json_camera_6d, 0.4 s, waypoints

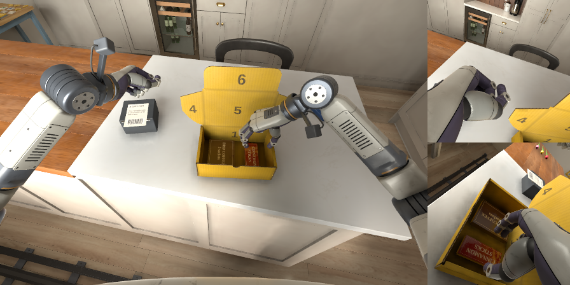R 136 3 619, 0 61 79, -99 -10 8, 55, tips 15 12 125, 24 82 125, 7 82 125, -10 40 66, -21 39 60. L -148 -147 561, 73 20 65, 31 75 -59, 0, tips 34 -64 103, 21 -42 63, 5 -40 64, -10 -38 59, -22 -37 54. Base. Head 0 52. Camera 592, 0 -62 -79
{"right": {"position": [0.136, 0.003, 0.619], "rotation": [-0.130, 0.787, -0.603, -0.992, -0.104, 0.078], "gripper": 0.055, "thumb": [0.015, 0.012, 0.125], "index": [0.024, 0.082, 0.125], "middle": [0.007, 0.082, 0.125], "ring": [-0.010, 0.040, 0.066], "little": [-0.021, 0.039, 0.060]}, "left": {"position": [-0.148, -0.147, 0.561], "rotation": [0.605, -0.630, -0.487, 0.309, 0.750, -0.585], "gripper": 0.000, "thumb": [0.034, -0.064, 0.103], "index": [0.021, -0.042, 0.063], "middle": [0.005, -0.040, 0.064], "ring": [-0.010, -0.038, 0.059], "little": [-0.022, -0.037, 0.054]}, "base": [0.000, 0.000, 0.000], "head": [-0.001, 0.908]}

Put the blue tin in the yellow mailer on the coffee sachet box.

{"right": {"position": [0.220, 0.004, 0.601], "rotation": [-0.578, 0.645, -0.501, -0.816, -0.456, 0.355], "gripper": 0.061, "thumb": [0.015, 0.009, 0.125], "index": [0.024, 0.085, 0.125], "middle": [0.007, 0.085, 0.125], "ring": [-0.010, 0.040, 0.066], "little": [-0.021, 0.039, 0.060]}, "left": {"position": [-0.147, -0.147, 0.561], "rotation": [0.606, -0.630, -0.487, 0.310, 0.750, -0.585], "gripper": 0.000, "thumb": [0.034, -0.066, 0.103], "index": [0.021, -0.041, 0.063], "middle": [0.005, -0.040, 0.064], "ring": [-0.011, -0.038, 0.059], "little": [-0.022, -0.037, 0.054]}, "base": [0.000, 0.000, 0.000], "head": [-0.001, 0.907]}
